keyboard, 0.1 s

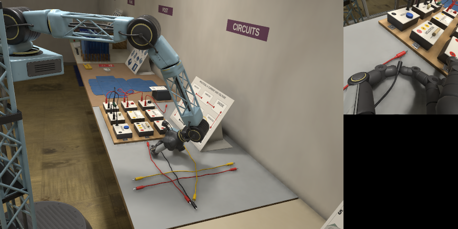R -23 702 1230, -65 61 46, 48 -15 87, 5, tips 0 -20 157, 30 117 163, 0 8 160, -30 121 160. Base. Camera 712, 3 39 92, 100 -8 0

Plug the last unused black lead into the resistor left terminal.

> r5 x5
